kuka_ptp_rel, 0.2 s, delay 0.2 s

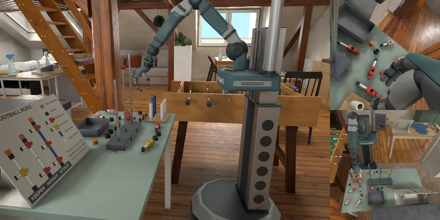R joints 12 35 108 16 3, 577 -89 209, -25 8 -96, 94 -23 -27, 38, tips 15 20 124, 21 73 125, 4 73 125. Torso joints 696. Base. Camera 396 1366 504, 4 -96 -28, -100 -4 0

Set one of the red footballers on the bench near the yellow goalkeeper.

PTP_REL {A1 1.08, A2 5.51, A3 -3.40, A4 -2.22, A5 -1.03}
GRIP(38.6)
